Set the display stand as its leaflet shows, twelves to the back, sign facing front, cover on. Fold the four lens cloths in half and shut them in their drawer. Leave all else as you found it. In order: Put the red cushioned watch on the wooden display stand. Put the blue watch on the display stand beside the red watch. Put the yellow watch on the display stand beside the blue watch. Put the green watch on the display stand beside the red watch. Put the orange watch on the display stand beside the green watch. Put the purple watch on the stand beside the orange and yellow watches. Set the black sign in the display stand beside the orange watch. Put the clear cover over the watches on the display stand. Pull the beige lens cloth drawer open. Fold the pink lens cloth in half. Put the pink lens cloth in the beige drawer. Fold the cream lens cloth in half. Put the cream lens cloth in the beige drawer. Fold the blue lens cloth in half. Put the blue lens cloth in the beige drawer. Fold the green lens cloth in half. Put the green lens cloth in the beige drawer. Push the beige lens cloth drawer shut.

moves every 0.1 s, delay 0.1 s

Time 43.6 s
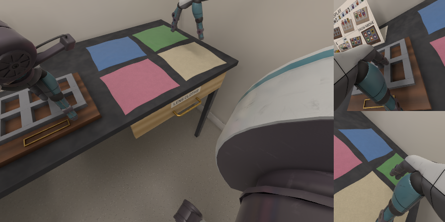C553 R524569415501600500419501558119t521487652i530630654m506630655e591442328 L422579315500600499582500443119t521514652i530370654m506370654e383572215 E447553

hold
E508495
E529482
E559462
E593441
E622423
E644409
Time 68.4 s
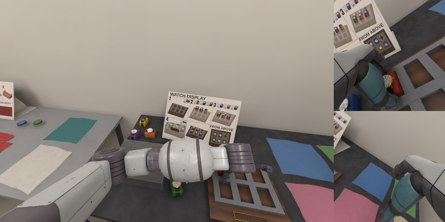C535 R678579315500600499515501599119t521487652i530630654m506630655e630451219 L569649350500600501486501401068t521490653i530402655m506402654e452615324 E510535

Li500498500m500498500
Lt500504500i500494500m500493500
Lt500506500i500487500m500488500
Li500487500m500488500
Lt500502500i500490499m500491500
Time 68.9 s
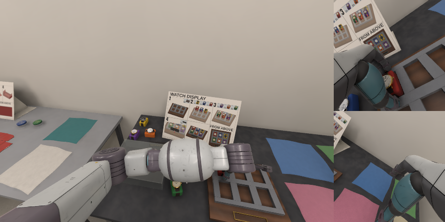C535 R678579315500600499515501599119t521487652i530630654m506630655e630451219 L569649350500600501486501401081t521495653i530393655m506394654e452615324 E510535

L500501500t500497500i500499499
Li500501500m500501500
Lt501492501i500505501m500505500
Lt501488501i500507501m500507500
Lt501487500i500508500m500506500
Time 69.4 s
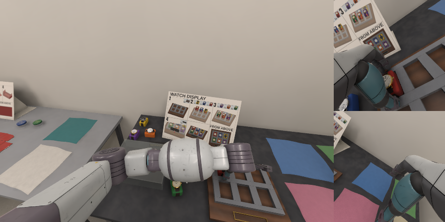C535 R678579315500600499515501599119t521487652i530630654m506630655e629451219 L569649350500600500486500401082t521493653i530391655m506391654e452615324 E510535

hold
Lt500497500i500499500m500503500
L500499500t500496500i500501500m500506500
L500496500t500498500i500499500
L500487501t500503500i500498500m500501500e501493505
L500478501t500506500i500495500m500496500e502488507
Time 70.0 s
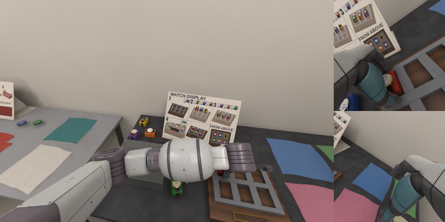C535 R678579315500600499515501599119t521487652i530630654m506630655e629451219 L569649350500600500486500401070t522487654i530397655m506396654e452614324 E510535

L500472501t499507500e504487507
L499472500500499500500t500502500i500499500m500499500e505489506
L495478500500495500500e505494505
L491485502500490500500t500500499e504497502
L486493504499486500500t500499500e502495503
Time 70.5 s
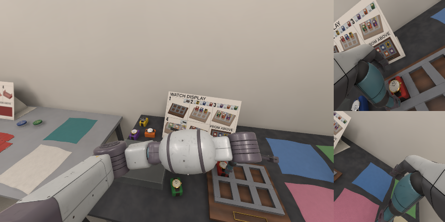C535 R678579315500600499515501599119t521487652i530630654m506630655e630451219 L568636350500600500489501401079t521492654i530392655m506393654e453609328 E510535

L484496505499483501500t500495500i500503500m500502500e500488507
L482499505500482501500t500499500i499500500m501500500e500485509
L483499505500482501500t500496500i500502500m500501500e500482510
L483499505500482501500t499500500i500501500e498468517
L483499505499482501500t500499500i500501500e497451523
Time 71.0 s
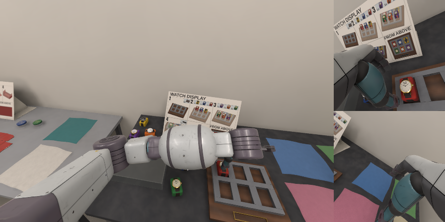C535 R678579315500600499515501599119t521487652i530630654m506630655e629451219 L560634352501600500518500402075t522490653i529394655m506394654e453604331 E510535

L482498505499481501500t500499500e497443524
L481498505499481501500t500495500i500503500m500502500e499446520
L481499505499481501500t500499500i500502500e500453516
L482498506499482501500t500497500i500502500e501458512
L482498506499482501500t500501500m500501500e501463509
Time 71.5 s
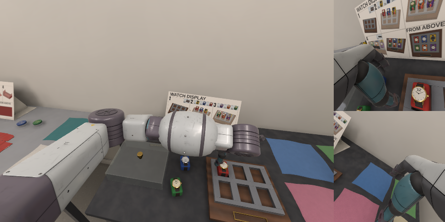C535 R678579315500600499515501599119t521487652i530630654m506630655e629451219 L551633354500600501549500413070t521486653i530397655m506396655e451579341 E510535

L483498505499481501500m500501500e502468506
L484501504499481500500t500501500m500501500e502474505
L485503504499482500500t500499500i500501500m500501500e503479503
L485504504499482501500t500497500i500502500e502484502
L486502505500481501500t500499500i500501500m500501500e503486502
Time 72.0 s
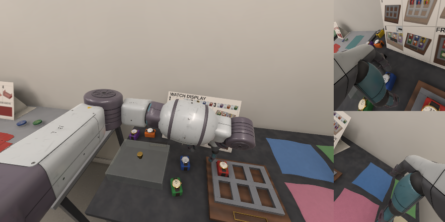C535 R678580315500600499515501599119t521487652i530630654m506630655e629451219 L542633356501600500575500434069t521487653i530397655m506397655e451564344 E510535

L486504505500481501500m500501500e502489502
L486505504499482500500e500492501
L486503505499482500500m500501500e498492501
L485504504499482500500t500499500i500501500m500501500e498494500
L485505504500482501500t500497500i500502500e498494501
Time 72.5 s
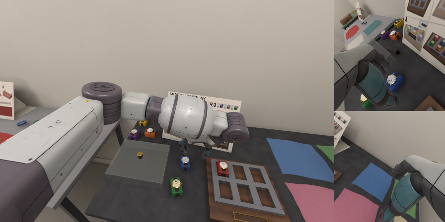C535 R678579315500600499515501599119t521487652i530630654m506630655e629451219 L534635358501600500593500462067t521485653i530399655m506398655e451559345 E510535

L486503506500483501500t500499500i500501500m500501500e496497500
L490503505499488501500m500501500
L496500503499495500500
hold
hold
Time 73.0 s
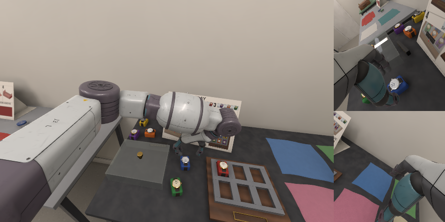C535 R678580315500600499515501599119t521487652i530630654m506630655e630451219 L529636360500600500599500486064t521484653i530400655m506399655e449558345 E510535

hold
L499502500
L497504500499499500500
L494510500497497501500
L492514500496496501500e498501500
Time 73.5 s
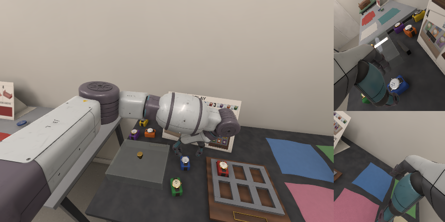C535 R678580315500600499515501599119t521487652i530630654m506630655e630452219 L528638360500600499599500486064t521484653i530400655m506399655e448559345 E510535

L490518500495496501500e498495501
L490515501496496500500e499490501
L493512500497497500500e500491501
L496505501498499500500e502491501
hold
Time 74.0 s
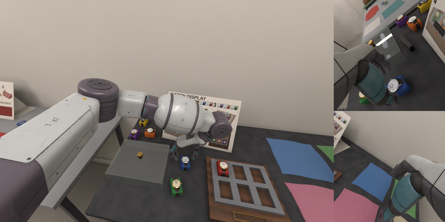C535 R678579315500600499515501599119t521487652i530630654m506630655e630451219 L524645360500600492600500493064t521484653i530400655m506399655e448557345 E510535

hold
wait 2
L500502500
L501505500
L501511499
L501517499e507502500
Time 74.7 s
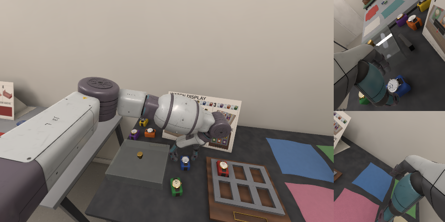C535 R678579315500600499515501599119t521487652i530630654m506630655e629451219 L524646360499600491600500493064t521484653i530400655m506399655e448556345 E510535

L501520499e509500500
L502518500e508503499
L501514499e504506499
L500508500
L500503500
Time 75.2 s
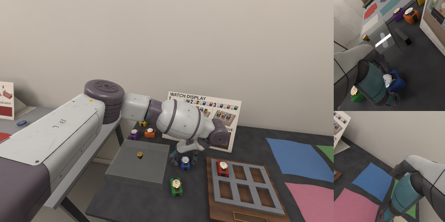C535 R678579315500600499515501599119t521487652i530630654m506630655e629451219 L524655359499600491600500493064t521484653i530400655m506399655e451558345 E510535

hold
hold
hold
Lt500497500i500503500m500504500
Lt500496500i500505500m500505500
Lt500496500i500505500m500505500
